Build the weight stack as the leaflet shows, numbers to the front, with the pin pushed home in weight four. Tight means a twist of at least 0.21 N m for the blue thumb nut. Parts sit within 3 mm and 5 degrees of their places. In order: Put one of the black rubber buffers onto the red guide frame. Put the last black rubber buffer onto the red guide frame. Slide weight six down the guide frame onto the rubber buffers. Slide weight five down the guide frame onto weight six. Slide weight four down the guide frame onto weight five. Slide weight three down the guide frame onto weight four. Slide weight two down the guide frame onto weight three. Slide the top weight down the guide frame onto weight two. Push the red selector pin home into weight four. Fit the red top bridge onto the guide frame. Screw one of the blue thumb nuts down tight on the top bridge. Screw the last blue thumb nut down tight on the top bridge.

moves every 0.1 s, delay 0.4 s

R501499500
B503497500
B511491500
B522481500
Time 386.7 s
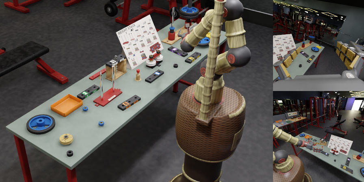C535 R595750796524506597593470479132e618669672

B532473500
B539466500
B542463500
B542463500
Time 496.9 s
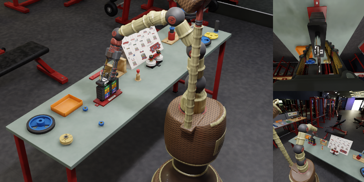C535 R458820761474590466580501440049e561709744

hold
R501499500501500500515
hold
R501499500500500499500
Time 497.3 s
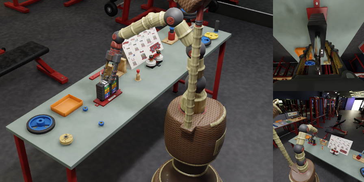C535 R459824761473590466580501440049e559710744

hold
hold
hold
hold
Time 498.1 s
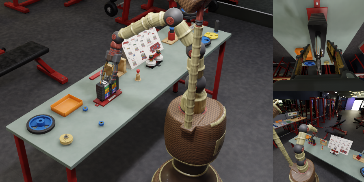C535 R459824761474591466580501440064e559710744

R507454510503503503500
R508443509506504504485
R511436512508505504500
R517441518508507504483
R528457532509508503500
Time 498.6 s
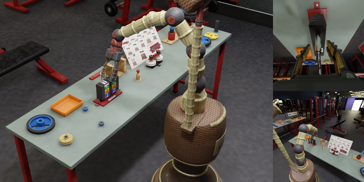C535 R460817763473590467580502440064e565707742

R540476543509507501500
R546494549509507500500
R547506550509506499500
R546518547506506498500
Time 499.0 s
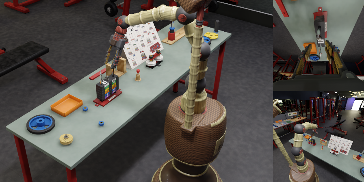C535 R465793769465591480574514434047e581701735

R544527544502505499500
R542537541496504501500
R539542539490503503500
R536547536486503505500
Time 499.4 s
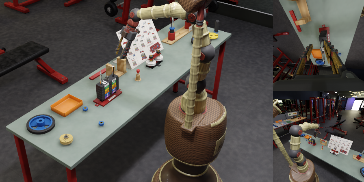C535 R484791789463593494567522429046e590701732

R534549534484502507500
R533548531483502509500
R530544529483501510500
R524534522483501510500
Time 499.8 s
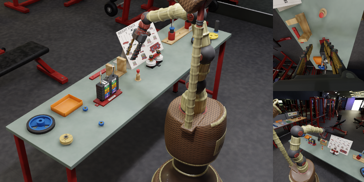C535 R500806805460591488563517424046e586703741

R517523515484500510500
R509511507491500506500
R503503501497500502500
hold
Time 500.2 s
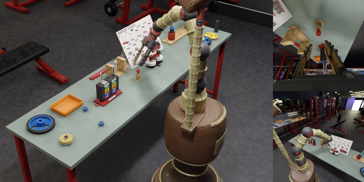C535 R513826818449579467560506420046e581712766

hold
hold
hold
hold
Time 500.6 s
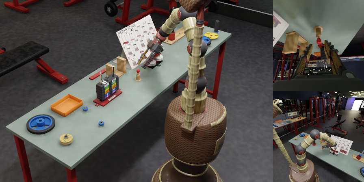C535 R516831821443570458560500420046e581716773

R500498498
R499499497
R499499497
hold
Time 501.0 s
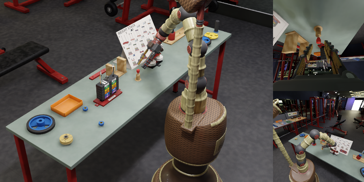C535 R516831822443571458560500420046e581716774

hold
R496504495500500500495
R492510491500500500490
R489513489
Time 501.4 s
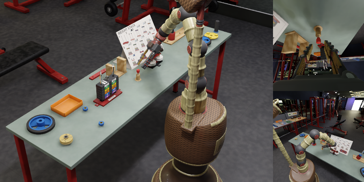C535 R515831821443571458560500420046e581716773

R490511491501500500485
R492510492
R494508493
R496504495
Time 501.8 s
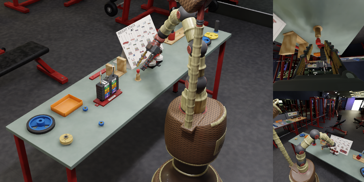C535 R512835819443571458560500420046e579717774

hold
hold
R501498499500500500480
hold
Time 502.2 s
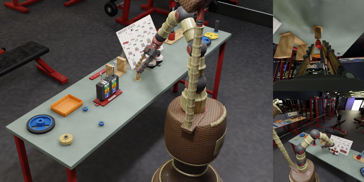C535 R510839816443571458560501420031e577718774

hold
hold
hold
hold
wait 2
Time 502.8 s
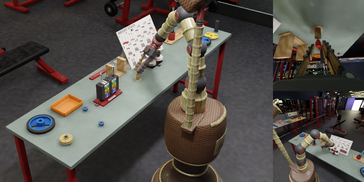C535 R510839816443571458560501420031e577718774

hold
hold
hold
hold
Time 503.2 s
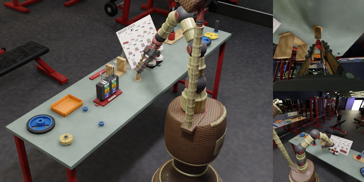C535 R510839816443571458560501420021e577718774

R500488499
R500477499
R500469499
R500469496501498500500
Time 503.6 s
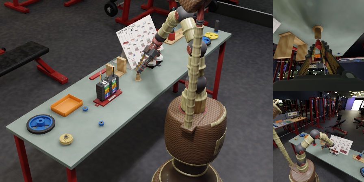C535 R510839816443571458560501420020e577718774

R498475487504492496500
R494483475509484490500
R491495462515475485500
R490503454520470484500
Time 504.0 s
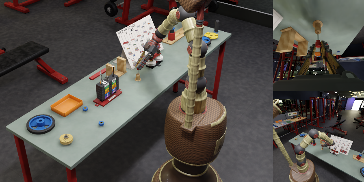C535 R510828816444571458561501420020e579714769

R490507451522468485500
R490506452524468488500
R490506453526468491500
R489506454527468494500
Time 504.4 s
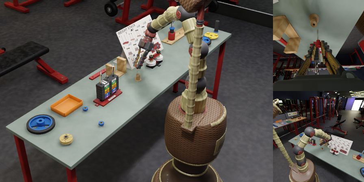C535 R506826802471587460582501443020e576710757

R489506454527468497500
R489506454526468500500
R488506455526468504500
R488505455526468507500
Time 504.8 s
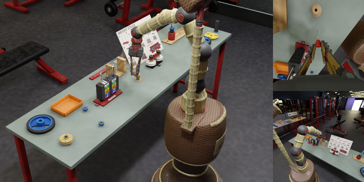C535 R501829783498599490599501486020e576706740

R488505455525468509500
R487505455523468512500
R487506457520469514500e519508495
R488506460518471515500e515510498
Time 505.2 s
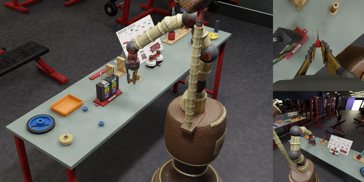C535 R495832764491596527595500532020e585705728

R488507470513477513500
R489507482508484510500
R490507494504491506500
R492508500502495503500
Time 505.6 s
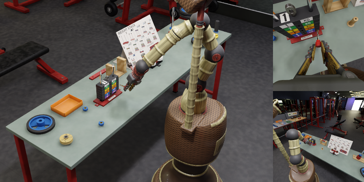C535 R490835745458579545572499569020e593708725

R492508504501498502500
R493507506
R497504505
hold
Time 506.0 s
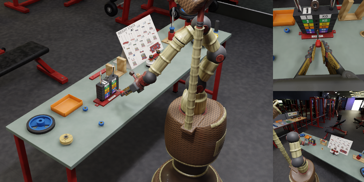C535 R485839740443571542560500580020e594714725

hold
hold
hold
hold
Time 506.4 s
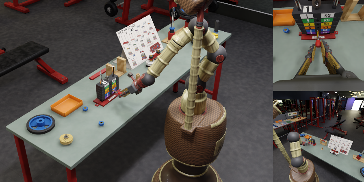C535 R483841741443570542559500580020e591715725

hold
R501498501
R502498502
R502498502
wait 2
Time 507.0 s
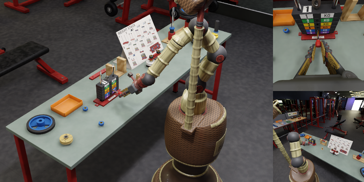C535 R483841741443570543560500580020e591715725

hold
hold
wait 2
R497498501499501501500
R494498502
